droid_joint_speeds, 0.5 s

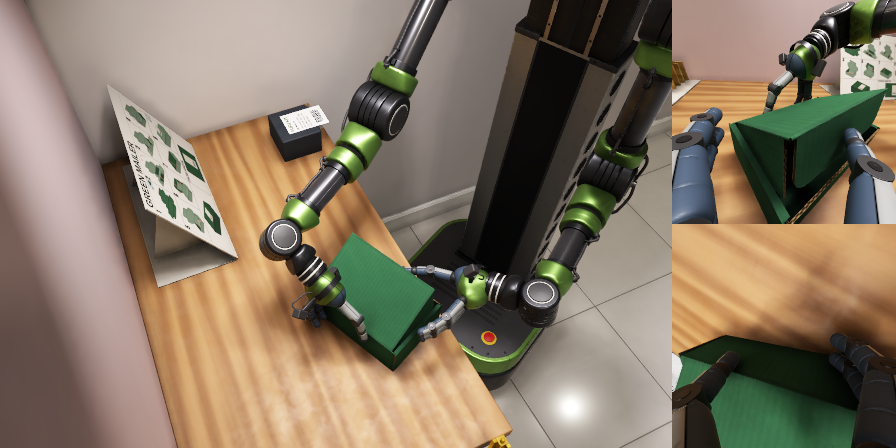R joints -4 38 42 60 -86 80, 666 -35 52, -1 34 -94, 11 -93 -34, 100, tips 0 -59 145, 12 58 147, -12 58 147. L joints 7 -5 91 81 -86 5, 550 69 120, 76 -62 -21, -63 -77 1, 126, tips 0 75 146, 12 -74 146, -12 -74 146. Torso joints 658. Base. Camera 1113 364 1158, -46 -41 -79, -66 75 -1

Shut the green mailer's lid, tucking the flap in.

[0.00, 0.00, 0.00, 0.00, 0.00, 0.00, 0.21, 0.000, -0.001, 0.002, 0.000, 0.000, 0.000, 0.000, 0.000, 0.000, -0.03, -0.02, 0.03, -0.21, 0.00, 0.21, 0.08, 0.000, 0.000, 0.000, 0.000, 0.000, 0.000, 0.000, 0.000, 0.000, 0.000, 0.000, 0.000, 0.000]
